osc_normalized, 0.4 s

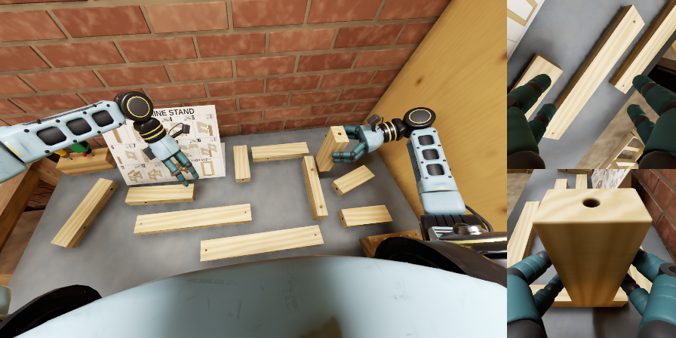R 440 -321 984, 9 88 -47, 100 -9 1, 56, tips 18 -36 130, 19 37 131, -19 37 131, -19 -36 131. L 423 173 966, -32 -23 -92, -73 -56 40, 84, tips 19 50 131, 19 -50 131, -19 -49 131, -19 50 131. Base. Camera 121 -10 1448, 51 -7 -86, -13 -99 0

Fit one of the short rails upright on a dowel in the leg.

[0.040, 0.044, -0.119, 0.012, -0.001, 0.002, 0.27, 0.000, 0.000, 0.000, 0.000, 0.000, 0.000, 0.000, 0.000, 0.000, 0.000, 0.000, 0.000, 0.002, 0.002, -0.001, 0.000, 0.000, 0.000, -0.50, 0.000, 0.000, 0.000, 0.000, 0.000, 0.000, 0.000, 0.000, 0.000, 0.000, 0.000, 0.000, 0.000, 0.000, 0.000]
